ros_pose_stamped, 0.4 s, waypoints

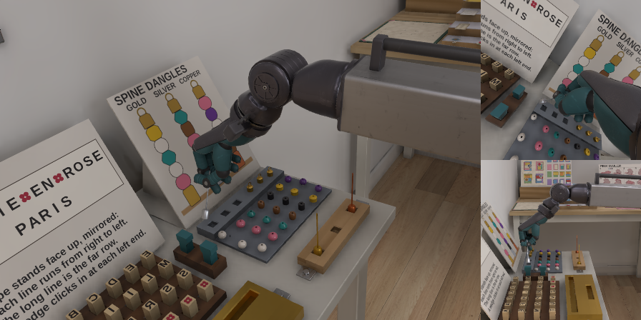R 755 391 880, -5 13 -99, 93 38 0, 0, tips 34 70 94, 19 44 113, 6 31 96, -8 27 80, -18 28 68. Base. Camera 186 635 1300, 76 -39 -51, -51 -85 -11
pose: {position: {x: 0.7550, y: 0.3911, z: 0.8804}, orientation: {x: -0.556, y: -0.828, z: -0.039, w: 0.056}}
gripper: {position: 0.0000}
thumb: {thumb_x: 0.0339, thumb_y: 0.0699, thumb_z: 0.0938}
index: {index_x: 0.0194, index_y: 0.0438, index_z: 0.1135}
middle: {middle_x: 0.0060, middle_y: 0.0315, middle_z: 0.0957}
ring: {ring_x: -0.0081, ring_y: 0.0265, ring_z: 0.0797}
little: {little_x: -0.0182, little_y: 0.0281, little_z: 0.0680}
base: {forward: 0.0000, left: 0.0000, turn_left: 0.000}

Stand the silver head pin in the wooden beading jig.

pose: {position: {x: 0.7330, y: 0.3666, z: 0.9032}, orientation: {x: -0.486, y: -0.872, z: -0.034, w: 0.051}}
gripper: {position: 0.0002}
thumb: {thumb_x: 0.0324, thumb_y: 0.0696, thumb_z: 0.0943}
index: {index_x: 0.0196, index_y: 0.0427, index_z: 0.1129}
middle: {middle_x: 0.0060, middle_y: 0.0315, middle_z: 0.0953}
ring: {ring_x: -0.0081, ring_y: 0.0265, ring_z: 0.0795}
little: {little_x: -0.0182, little_y: 0.0280, little_z: 0.0680}
base: {forward: 0.0000, left: -0.0001, turn_left: 0.000}
